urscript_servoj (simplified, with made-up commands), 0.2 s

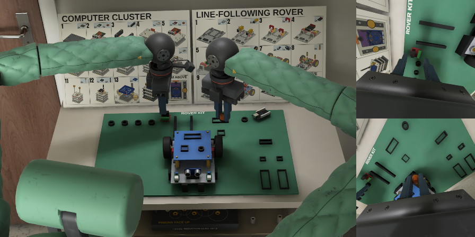R joints 109 43 -96 107 -76 92 -94, 740 -155 121, 2 -1 -100, -39 -92 0, 16. L joints 109 28 -105 92 -74 84 -21, 823 42 67, 0 0 -100, -99 -12 0, 42. Torso joints 468. Camera -556 -355 1190, 75 19 -64, 21 -98 -4
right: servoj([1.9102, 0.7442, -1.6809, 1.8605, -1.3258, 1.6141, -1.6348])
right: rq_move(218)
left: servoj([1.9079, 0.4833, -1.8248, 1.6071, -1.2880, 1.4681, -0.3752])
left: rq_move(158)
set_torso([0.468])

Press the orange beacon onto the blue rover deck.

right: servoj([1.9125, 0.7519, -1.6300, 1.9921, -1.2910, 1.6270, -1.8692])
right: rq_move(255)
left: servoj([1.9079, 0.4828, -1.8247, 1.6067, -1.2880, 1.4683, -0.3763])
